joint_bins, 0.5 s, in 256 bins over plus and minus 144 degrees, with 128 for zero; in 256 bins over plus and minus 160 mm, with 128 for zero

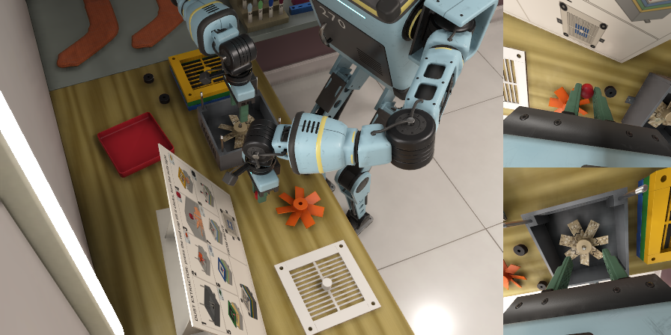R joints 104 26 -87 110 80 -92 103, 427 -70 110, 0 -1 -100, -32 -95 1, 56. L joints 114 30 -102 85 91 -78 37, 556 161 92, 0 -1 -100, -32 -95 1, 22. Torso joints 422. Base. Camera 1068 720 1240, -39 -44 -81, -76 65 0

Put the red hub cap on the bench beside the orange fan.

124 127 124 125 123 132 127 129 123 128 127 120 126 133 121 0 128 128 128 128
